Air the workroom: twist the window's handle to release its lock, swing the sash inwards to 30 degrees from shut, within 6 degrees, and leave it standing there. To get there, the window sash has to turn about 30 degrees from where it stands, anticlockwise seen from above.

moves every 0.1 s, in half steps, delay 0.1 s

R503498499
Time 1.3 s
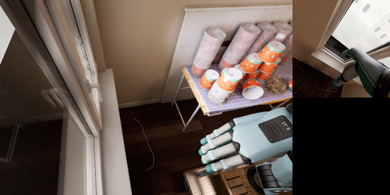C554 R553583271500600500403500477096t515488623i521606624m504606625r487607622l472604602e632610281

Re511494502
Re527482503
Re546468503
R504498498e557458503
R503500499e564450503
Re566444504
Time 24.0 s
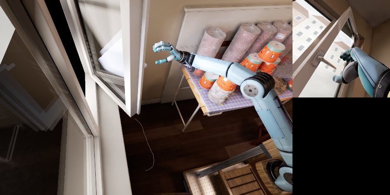C554 R525636415405523477477403499066t516506624i521587625m504587625r488588621l473589609e631621358

hold
hold
hold
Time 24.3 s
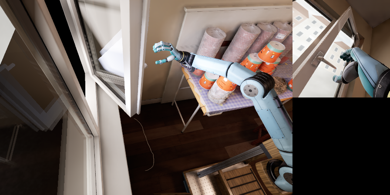C554 R524636415405523477477403499066t516506624i521587625m504587625r488588621l473589609e631621358

done
